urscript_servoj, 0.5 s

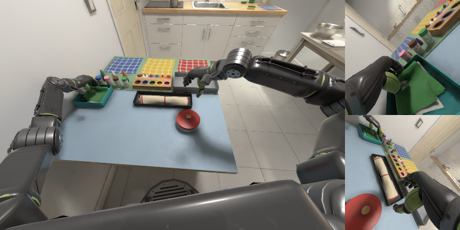R joints 89 59 -83 117 68 -55 34, 501 -159 168, 14 9 -99, 84 51 17, 67, tips 15 6 124, 21 88 125, 4 88 125, -12 88 122, -27 90 109. L joints 60 28 -15 33 65 -48 -55, 733 391 44, 36 -2 -93, -86 39 -34, 20, tips 15 -31 123, 21 -65 125, 4 -65 125, -13 -66 122, -29 -67 111. Torso joints 338. Base. Camera 97 -10 519, 60 -9 -79, -14 -99 0
servoj([1.5489, 1.0298, -1.4482, 2.0483, 1.1863, -0.9526, 0.5932]) # right
rq_move(77) # right
set_thumb([0.015, 0.006, 0.124]) # right
set_index([0.021, 0.088, 0.125]) # right
set_middle([0.004, 0.088, 0.125]) # right
set_ring([-0.012, 0.088, 0.122]) # right
set_little([-0.027, 0.090, 0.109]) # right
servoj([1.0550, 0.4878, -0.2686, 0.5824, 1.1352, -0.8297, -0.9586]) # left
rq_move(203) # left
set_thumb([0.015, -0.031, 0.123]) # left
set_index([0.021, -0.065, 0.125]) # left
set_middle([0.004, -0.065, 0.125]) # left
set_ring([-0.013, -0.066, 0.122]) # left
set_little([-0.029, -0.067, 0.111]) # left
set_torso([0.338])
set_base([0.000, 0.000, 0.0000])

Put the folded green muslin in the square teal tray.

rq_move(76) # right
set_ring([-0.013, 0.088, 0.121]) # right
servoj([1.0856, 0.4861, -0.2915, 0.5677, 1.1058, -0.8556, -0.9264]) # left
rq_move(174) # left
set_thumb([0.015, -0.024, 0.124]) # left
set_index([0.021, -0.069, 0.126]) # left
set_middle([0.004, -0.069, 0.126]) # left
set_ring([-0.012, -0.070, 0.122]) # left
set_little([-0.027, -0.071, 0.110]) # left
set_base([0.000, 0.000, 0.0001])
